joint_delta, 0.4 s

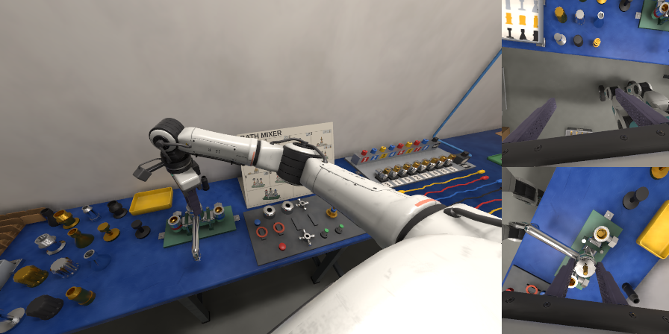R joints 73 11 -69 72 -112 101 137, 528 -48 131, 0 0 -100, 99 15 0, 46. L joints 110 81 -81 122 -71 112 -134, 320 360 311, 0 0 -100, 0 -100 0, 128. Torso joints 379. Base. Head -30 40. Camera 144 -42 577, 66 -38 -64, -50 -87 0

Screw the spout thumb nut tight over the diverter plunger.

R497498506500494504569490 E501500
